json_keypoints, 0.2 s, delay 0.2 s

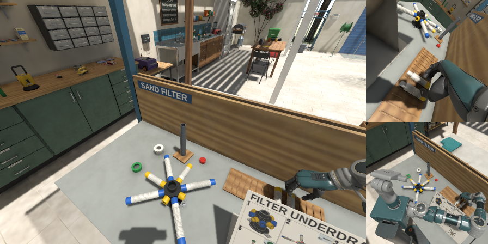R 346 -502 110, 0 1 -100, 60 80 1, 30, tips 15 25 124, 23 70 125, 7 69 125, -10 40 66, -21 39 60. Base. Camera 136 -20 685, 79 -11 -61, -14 -99 0
{"arm": {"points": [345.9, -503.4, 229.7, 331.0, -522.0, 109.5, 360.8, -482.4, 109.9], "thumb": [15.0, 24.7, 123.9], "index": [23.3, 69.6, 125.0], "middle": [6.7, 68.9, 125.3], "ring": [-9.9, 40.0, 65.8], "little": [-21.4, 39.1, 59.7]}, "base": [0.0, 0.0, 0.000]}

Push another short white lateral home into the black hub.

{"arm": {"points": [343.8, -513.2, 189.0, 328.1, -532.3, 69.0, 358.7, -493.7, 69.0], "thumb": [14.2, 25.4, 124.0], "middle": [6.6, 69.0, 124.6], "ring": [-10.0, 40.0, 65.5], "little": [-21.2, 39.1, 59.7]}, "base": [0.0, -0.1, 0.000]}
